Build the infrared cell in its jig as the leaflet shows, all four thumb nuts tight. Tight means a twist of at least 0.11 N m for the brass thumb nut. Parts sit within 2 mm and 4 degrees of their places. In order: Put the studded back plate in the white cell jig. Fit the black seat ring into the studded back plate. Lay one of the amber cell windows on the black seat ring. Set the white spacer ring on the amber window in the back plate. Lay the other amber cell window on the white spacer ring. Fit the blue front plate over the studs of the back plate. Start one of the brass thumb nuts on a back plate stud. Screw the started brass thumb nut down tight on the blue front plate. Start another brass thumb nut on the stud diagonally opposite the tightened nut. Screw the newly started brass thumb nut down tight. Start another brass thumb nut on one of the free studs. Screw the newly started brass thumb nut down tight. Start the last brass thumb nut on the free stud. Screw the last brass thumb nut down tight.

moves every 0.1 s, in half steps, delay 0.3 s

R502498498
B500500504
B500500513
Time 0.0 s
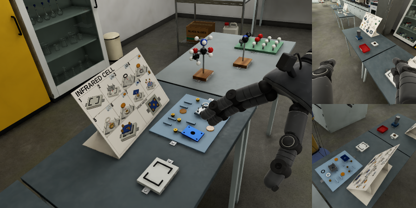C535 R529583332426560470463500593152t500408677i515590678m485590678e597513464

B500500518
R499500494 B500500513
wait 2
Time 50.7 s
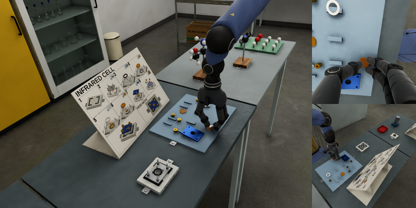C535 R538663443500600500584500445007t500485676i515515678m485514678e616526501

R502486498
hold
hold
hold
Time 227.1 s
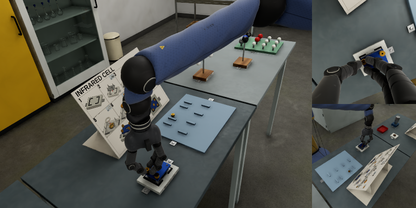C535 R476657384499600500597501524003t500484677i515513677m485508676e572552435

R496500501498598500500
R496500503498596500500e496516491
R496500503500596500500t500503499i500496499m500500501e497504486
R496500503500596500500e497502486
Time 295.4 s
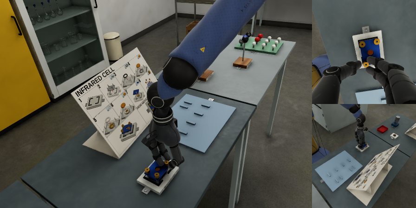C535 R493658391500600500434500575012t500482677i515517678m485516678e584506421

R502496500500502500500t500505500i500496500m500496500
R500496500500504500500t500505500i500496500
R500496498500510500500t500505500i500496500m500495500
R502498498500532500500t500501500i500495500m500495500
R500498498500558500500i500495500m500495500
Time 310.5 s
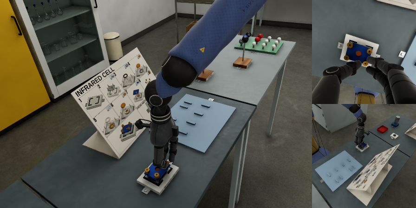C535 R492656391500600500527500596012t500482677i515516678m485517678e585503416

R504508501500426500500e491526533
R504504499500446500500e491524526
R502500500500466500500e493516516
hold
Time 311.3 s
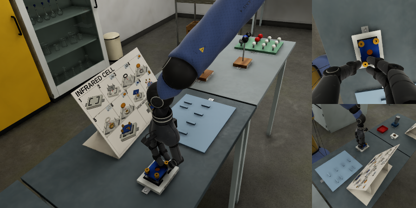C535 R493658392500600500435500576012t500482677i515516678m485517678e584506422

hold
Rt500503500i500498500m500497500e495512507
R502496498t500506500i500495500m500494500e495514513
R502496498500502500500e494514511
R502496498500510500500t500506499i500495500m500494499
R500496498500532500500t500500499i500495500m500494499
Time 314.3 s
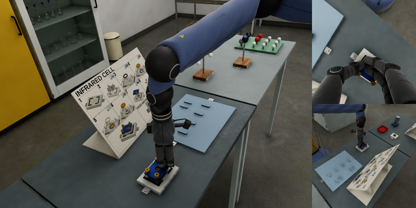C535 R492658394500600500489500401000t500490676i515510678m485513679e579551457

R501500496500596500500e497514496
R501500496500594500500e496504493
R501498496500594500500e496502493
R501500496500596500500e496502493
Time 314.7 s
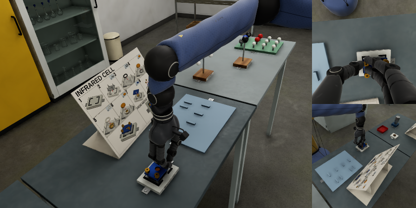C535 R493658393500600500426500433000t500489676i515509678m485511679e578557458

R500500498500590500500e499492494
R500498498500580500500e500472492
R500498498500560500500e499464488
R502500500502530500500
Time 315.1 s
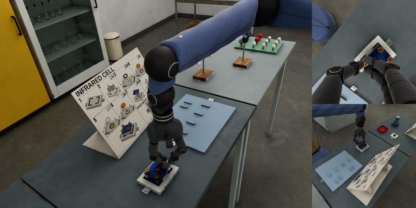C535 R493658392500600500400500507000t500489676i515508677m485511679e578557457

hold
hold
Re499494496
R502498500500496502500t500503499i500501500m500498498e501482496
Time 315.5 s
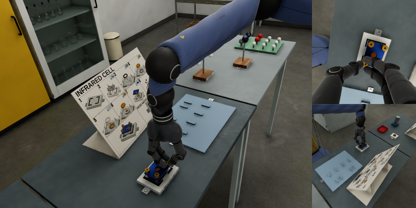C535 R493658392500600500409500541000t500488676i515508677m485510679e578552456

R502494502500482502500t500499500i500505501m500502499e501480494
R500492502500462500500t500495500i500508501m500506499
R501490504500434500500t500494500i500508501m500506500
R502492502500408500500t500495500i500507501e502466489
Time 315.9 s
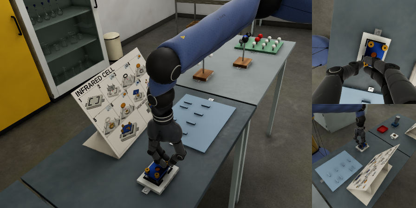C535 R493658392500600500409500541000t500488676i515508677m485510679e578549456

R502492502500398500500e501462484
R500494500502398500500t500499500i500501500e502462481
R498498500500398500500
R498496500500398500500
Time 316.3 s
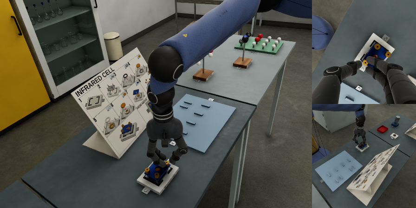C535 R493656393500600500401500486012t500482677i515517678m485516678e579541454

R498498502500398500500i500499500e501466477
R498498500500396502500
R498496498500394502500e500464469
R498496498502394500500
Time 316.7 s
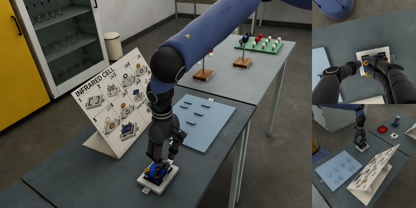C535 R493656393500600500431500428013t500482677i515517678m485516678e580536451

R495496497502394500500e502462461
R497498496500394500500
R497498496500392500500e504462460
R497498495500388500500
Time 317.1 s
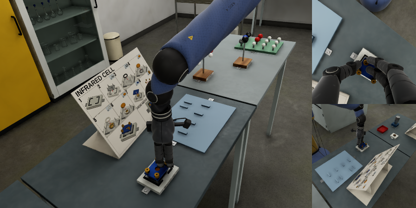C535 R492656394500600500503500400012t500482677i515516678m485516678e581526445

R499496494500388502500
R501498494500388502500e504466452
R501496496500386500500
R501496494500384500500
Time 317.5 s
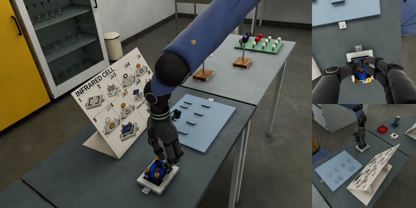C535 R491656393500600500581500442012t500482677i515516678m485516678e582515434

R501498494500384500500e505472444
R503498493500388500500
R505496495500396502500
R505498497500400502500e500496482
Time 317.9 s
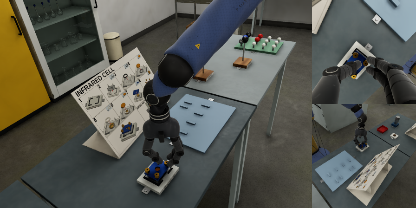C535 R491656392500600500599500513012t500482677i515516678m485516678e583509425

R505498497500402500500e498506500
R506500499500404500500e497508505
R504498499500404500500e496506503
R506498499500404500500e496506503
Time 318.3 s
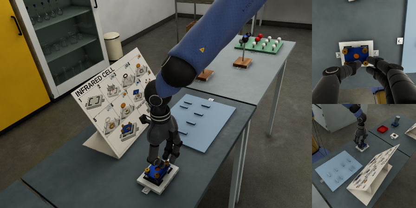C535 R491656391500600501552499586012t500482677i515516678m485516678e585503416

R506502499500406500500e494512509
R506504499500412500500e491520524
R504506501500424500500e490524531
R504504499500446500500e491522524
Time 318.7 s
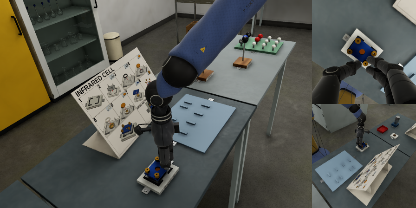C535 R492656391500600500491500600012t500482677i515516678m485516678e585503416

R502500500500468500500e493518516
R502498498500484500500
hold
hold
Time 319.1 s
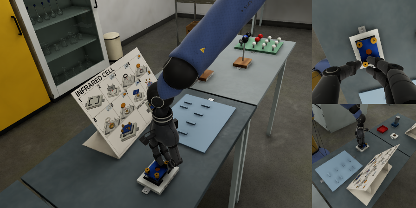C535 R493658392500600500440500580012t500482677i515516678m485516678e584506421

hold
hold
hold
Rt500502500i500497500m500498500e494514509
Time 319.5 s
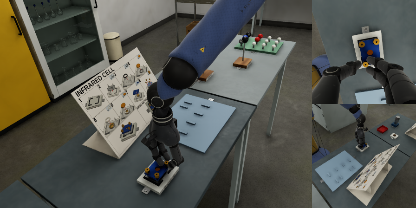C535 R493658391500600500434500575012t500482677i515516678m485516678e584506422

R502496500500502500500t500505500i500494500m500495500
R502496500500504500500
R502496498500510500500t500505500i500494500m500495500
R502498498500532500500t500499500i500494500m500495500
R500498498500558500500t500499500m500495500
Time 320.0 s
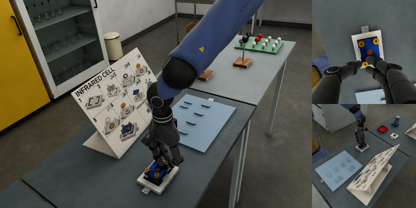C535 R493658392500600500435500576006t500484677i515513679m485514678e584507423

R498498498500582500500t500503499i500497498m500498499
R498498498500600500500t500506498i500497498m500498498
R498498498500608500500i500499498
R498498498500608500500t500506498i500498499m500496498
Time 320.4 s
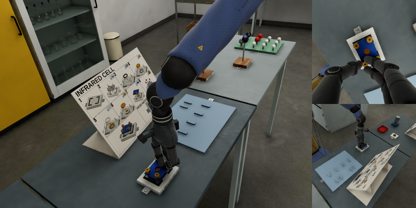C535 R492658392500600500471500596002t500485677i515508679m485510679e583511429

R498498498500608500500
R496496501500610500500t500504499
R498498502500610500500
R498498502500608500500
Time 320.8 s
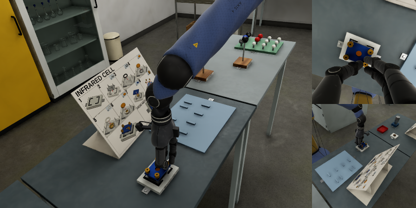C535 R492658391500600500540500592000t500487676i515508678m485511678e582517436

R500498502500608498500
R501498504500608498500
R501498504502606500500
R501498504502604500500e493544514
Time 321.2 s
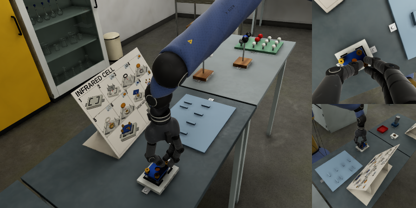C535 R491658392499600500594501534000t500487677i515508678m485511678e580528445

R503498504500604500500
R505498503500604500500
R505500503500602500500e494540509
R505500503500600500500i500500501
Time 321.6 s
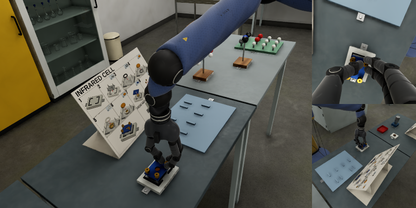C535 R491658393500600500590500456000t500488677i515508678m485512678e579538450

R504498501500600500500
R504498501500600500500
R506500499500598500500t500503499i500497499
R506500499500598500500e496530503
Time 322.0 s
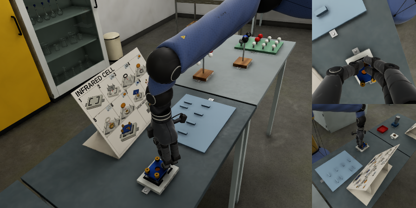C535 R492658394500600500526500403000t500489676i515508678m485512678e579547456

R504500497500598498500
R504500497500598500500i500498499
R503500495500596500500t500502499m500495499
R501500496500594500500e498516498
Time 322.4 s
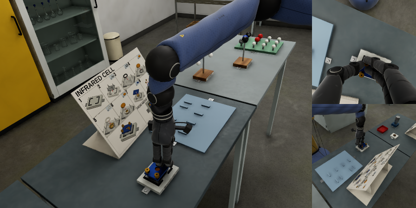C535 R493658394500600500462500407000t500490676i515507678m485512678e579553457

R499500496500594500500e496502493
R499500496500596500500e496500493
R499502496500596500500e496504493
R499502496500590500500e496496491
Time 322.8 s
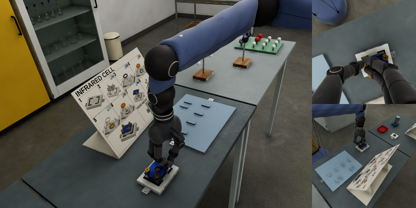C535 R493657393500600500407500463000t500490676i515502676m485510678e578557458

R499502496500580500500e497472486
R500500498502560500500e499460484
R498500498502530502500
R498500500
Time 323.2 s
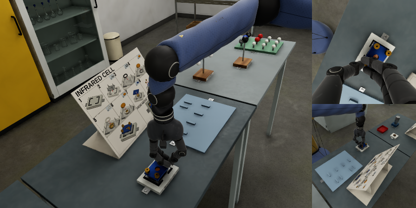C535 R494658392500600500402500522000t500490676i515500674m485508677e578557458

hold
R498500502500500500500
hold
hold
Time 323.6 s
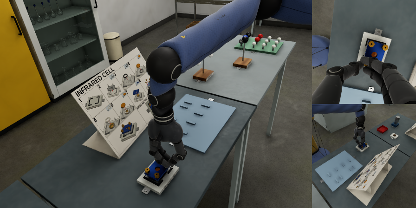C535 R494658392500600500409500541000t500489676i515499674m485508677e578552456

Re498490492
R498500500500494502500t500499500i500510503m500503500
R500496500500480502500t500495501i500515504m500507501e498482490
R498492502500462500500t500493501i500517504m500509501
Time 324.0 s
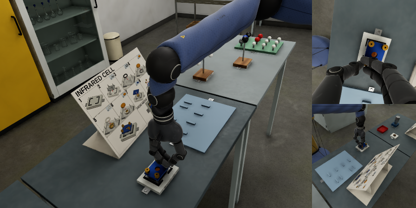C535 R493658392500600500409500542000t500489676i515499674m485508677e578552456

R499490504502434500500i500518504m500509501
R501492504502410502500t500497500i500516503m500504500e501466487
R501494504500398502500i500514503e503458487
R502494500500396500500i500503501
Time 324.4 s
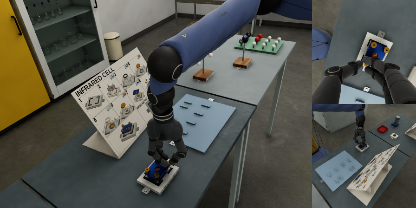C535 R493657392500600500403500522004t500484677i515508676m485514678e579547455

R500496500500396500500i500498500
R498496500500398500500i500496499e500470480
R498498500500398500500
R498498498500398500500i500498500e502460471
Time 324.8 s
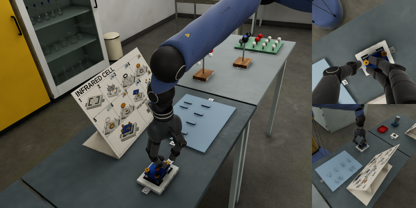C535 R493656393500600500413500450014t500482677i515521679m485517678e580539453

R498498498502396502500
R498496498502394502500
R498496498500394500500
R495498497500394500500e502464461
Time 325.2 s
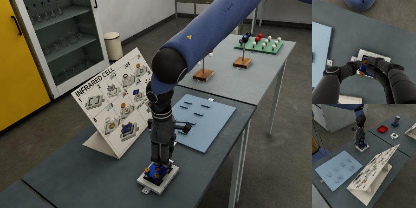C535 R492656394500600500473500404012t500482677i515517678m485517678e580531449

R497498495500392500500
R500496492500392500500
R504496491500394500500e503464456
R504498489500394502500e504464452
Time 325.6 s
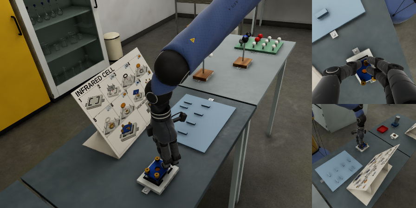C535 R491656393500600500559500419012t500482677i515517678m485517678e582519439

R504498489500400502500e500484471
R506500491500410500500e495514505
R505500493500430500500e493528524
R503500495500452500500e492530522
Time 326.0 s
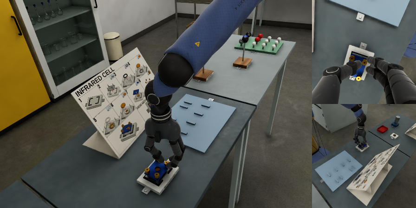C535 R492656392500600500597500476012t500482677i515517678m485517678e583512432

R502498498500474500500
R502496498500490500500
hold
hold
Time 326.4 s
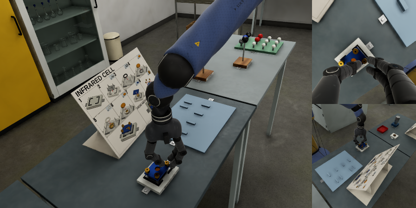C535 R492657391500600500597500523012t500482677i515517678m485517678e582515434

hold
hold
hold
R502500498t500505500i500495500m500495500e495516507
Re494520511
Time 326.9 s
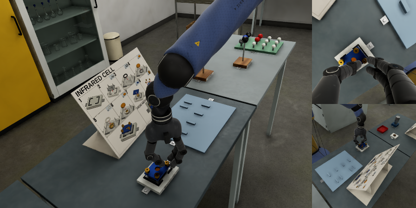C535 R492656391500600500597500524012t500482677i515517678m485517678e582515434

Rt500505500i500495500
Rt500505500i500494500m500495500
Rt500505500i500499500m500495500
Rt500500499m500495500
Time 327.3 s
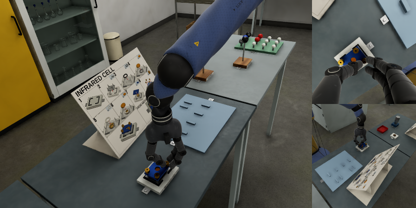C535 R492657390500600500597500524004t500486677i515513678m485513678e582517436

Rt500505498i500495498m500498499
hold
Rt500506499i500493498m500498499
Rt500504499
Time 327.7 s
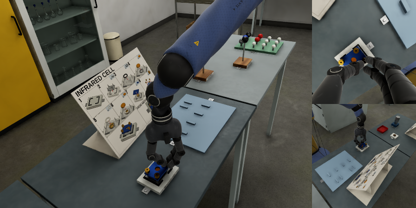C535 R492656390500600500597500524000t500489677i515512679m485508678e582517436

Ri500494498m500498499
Rt500503498i500493498m500498499
Rt500504498
Rt500505498i500492497m500497499
Rt500505498
Rt500506497i500492496m500496498
Ri500491496
R502504498t500507497i500490496m500495498e493520506
R502508498m500495498e492528512
R500514498500504500500t500508496i500489495m500494497e491534514
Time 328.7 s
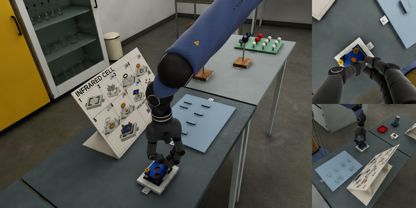C535 R492656391500600500597500524000t500494675i515510679m485506677e582517436

R500518498500512500500t500509495e489540517
R500518498500528500500e488554529
R500516498500546500500t500510495i500487495m500493497e487562533
R498516498500558498500
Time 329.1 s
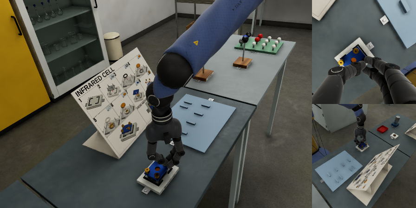C535 R492657391500600500597500523000t500494675i515510679m485506677e581519438

R498516498500566498500t500511495i500486494m500492497
R498516498498568500500
R498516498498568500500t500512494i500484493m500491496
R498516500500570500500
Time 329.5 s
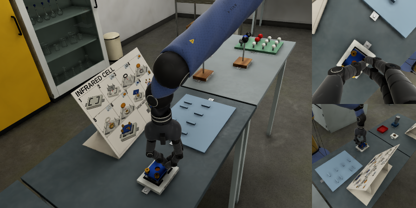C535 R492657391500600501600500492000t500495674i515511678m485505676e580528443

R498516500500570500500t500513493i500483493m500490495e493532506
R498516500500570500500e497522505
R498516500498568500500t500514493i500482492m500489495
R498516500498556500500
